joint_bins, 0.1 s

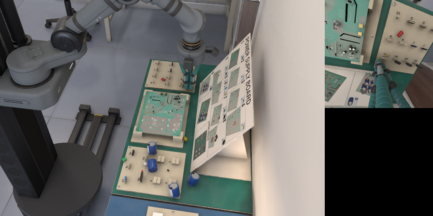R joints -39 33 42 86 -15 59 113, 606 149 823, 1 1 -100, -84 55 0, 6. Torso joints 669. Base. Camera 655 -861 1775, -10 67 -73, 99 15 0

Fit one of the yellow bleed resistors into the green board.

129 127 126 127 127 131 127 0 128 128 128 128
